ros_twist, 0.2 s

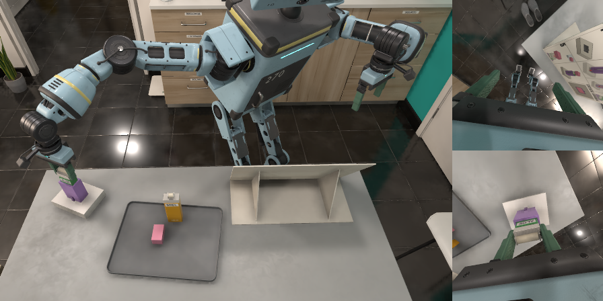R -28 -842 162, -1 -1 -100, -87 -50 2, 48. L 430 54 319, 0 0 -100, 0 -100 0, 110. Base. Camera 806 -842 989, -53 42 -74, 62 79 1

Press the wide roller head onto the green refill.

right_twist: {linear: {x: 0.001, y: 0.003, z: -0.022}, angular: {x: 0.00, y: 0.00, z: 0.00}}
right_gripper: {position: 0.038}
left_twist: {linear: {x: 0.000, y: 0.000, z: 0.000}, angular: {x: 0.00, y: 0.00, z: 0.00}}
left_gripper: {position: 0.110}
cmd_vel: {linear: {x: 0.000, y: 0.000}, angular: {z: 0.00}}
